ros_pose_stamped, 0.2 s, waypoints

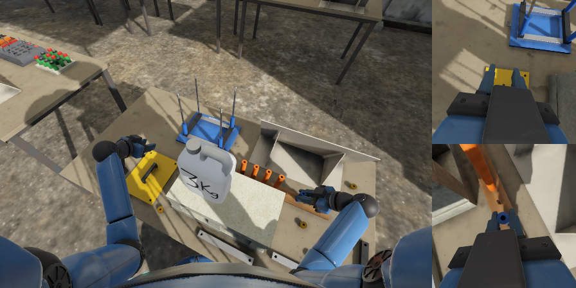R 398 -350 55, 43 50 -75, 76 -65 0, 24. L 590 292 148, 64 -28 -71, -46 -89 -7, 38. Base. Head 0 54. Camera 103 0 830, 58 0 -81, 0 -100 0
right_pose: {position: {x: 0.3983, y: -0.3499, z: 0.0550}, orientation: {x: -0.850, y: -0.392, z: -0.321, w: 0.147}}
right_gripper: {position: 0.0237}
left_pose: {position: {x: 0.5899, y: 0.2916, z: 0.1476}, orientation: {x: 0.896, y: -0.232, z: 0.374, w: 0.059}}
left_gripper: {position: 0.0380}
base: {forward: 0.0000, left: 0.0000, turn_left: 0.000}
head: {pan: 0.001, tilt: 0.948}

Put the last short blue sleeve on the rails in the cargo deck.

right_pose: {position: {x: 0.3991, y: -0.3503, z: 0.1036}, orientation: {x: -0.853, y: -0.386, z: -0.322, w: 0.143}}
right_gripper: {position: 0.0000}
left_pose: {position: {x: 0.5900, y: 0.2916, z: 0.1475}, orientation: {x: 0.898, y: -0.230, z: 0.369, w: 0.062}}
base: {forward: 0.0000, left: -0.0001, turn_left: 0.000}
head: {pan: -0.006, tilt: 0.943}
